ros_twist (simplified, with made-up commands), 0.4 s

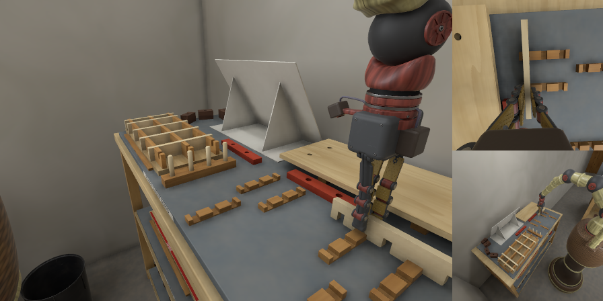R 727 -9 57, 0 0 -100, -96 -29 0, 11. Base. Camera 432 -278 321, 21 90 -38, 97 -24 -3

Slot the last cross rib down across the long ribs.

twist: {linear: {x: 0.003, y: 0.000, z: 0.049}, angular: {x: 0.00, y: 0.00, z: 0.00}}
gripper: {position: 0.000}
cmd_vel: {linear: {x: 0.000, y: 0.000}, angular: {z: 0.000}}
